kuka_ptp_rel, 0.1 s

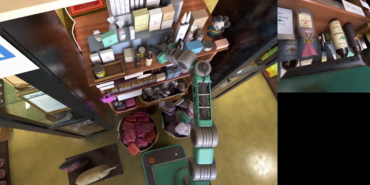R joints 12 40 8 37 -47 36 4, 827 57 78, 71 46 -53, -55 84 0, 17. Torso joints 580. Camera 310 253 950, 29 -8 -95, -22 -97 1

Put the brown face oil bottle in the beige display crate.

PTP_REL {A1 0.15, A2 1.21, A3 -1.23, A4 -1.12, A5 -0.80, A6 0.74, A7 1.08}
GRIP(0.1)
